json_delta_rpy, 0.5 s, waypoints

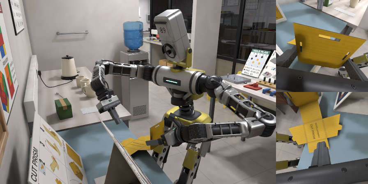R 463 -63 125, -4 62 -79, 100 7 0, 0. L 413 138 93, 9 -89 -45, -100 -8 -5, 107. Base. Camera 1078 677 615, -68 -66 -33, -69 72 -2

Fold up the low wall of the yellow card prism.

{"right": {"position": {"x": -2.7, "y": -13.5, "z": -53.8}, "rotation": {"roll": -20.3, "pitch": -1.4, "yaw": 0.3}}, "left": {"position": {"x": -3.2, "y": 1.2, "z": -51.2}, "rotation": {"roll": 9.2, "pitch": -3.7, "yaw": -0.1}, "grip": 0.86}, "base": {"forward": -0.2, "left": 0.0, "turn_left": 0.0}}
